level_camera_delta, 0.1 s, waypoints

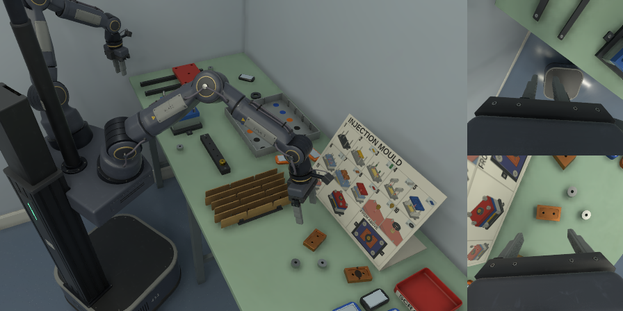R 225 951 794, 20 96 -19, -53 -6 -85, 92. L -506 901 1555, 0 100 -1, 80 -1 -60, 30. Base. Camera 1058, 0 67 74, 100 0 0

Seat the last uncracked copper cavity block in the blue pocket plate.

R525505470502515495500 L499500500 B500500500
